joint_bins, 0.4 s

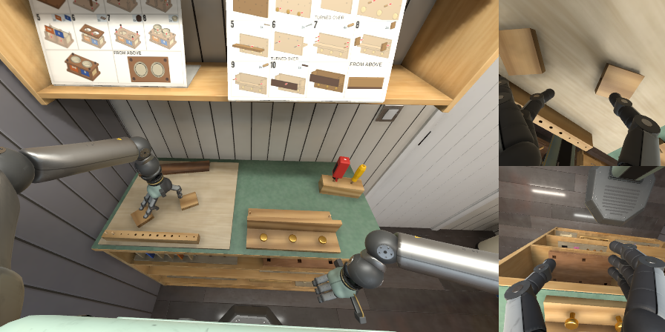R joints 43 66 -89 128 -63 -39 40, 261 -280 900, -1 0 -100, -20 98 1, 83, tips 0 -51 145, 23 50 147, 0 49 147, -23 50 147. L joints 85 48 -116 79 -62 2 -109, 550 379 949, -1 1 -100, 62 -78 -2, 86, tips 0 53 145, 23 -103 129, 0 -51 147, -23 -99 133. Torso joints 918. Base. Head 2 47. Camera 135 3 1644, 68 3 -73, 4 -100 0

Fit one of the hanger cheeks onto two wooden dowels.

128 128 128 128 128 128 128 168 128 128 128 128 128 128 128 128 128 128 128 128 127 153 125 105 134 143 99 175 128 128 128 128 128 128 128 128 128 128 128 128 128 128 128 128 128 128
